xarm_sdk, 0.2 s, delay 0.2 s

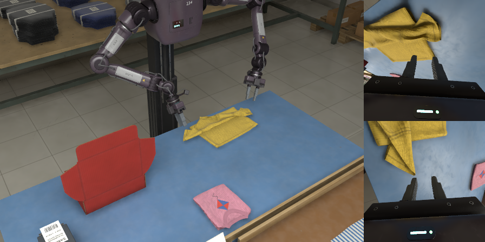R 349 -148 106, 51 10 -86, 86 0 51, 31. L 363 308 106, 31 -46 -83, 48 83 -28, 33. Base. Camera 1726 -1052 1350, -67 44 -60, 55 83 -1
right.set_servo_cartesian([349.1, -147.7, 106.1, 149.1, -4.9, 92.8])
right.set_gripper_position(239)
left.set_servo_cartesian([362.8, 308.1, 105.9, -161.1, 28.7, 159.5])
left.set_gripper_position(255)
base.move(0.0, 0.0, 0.0)

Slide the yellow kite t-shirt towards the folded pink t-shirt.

right.set_servo_cartesian([371.4, -130.4, 110.5, 153.4, -4.1, 93.3])
left.set_servo_cartesian([376.5, 302.2, 111.1, -158.1, 19.2, 174.1])
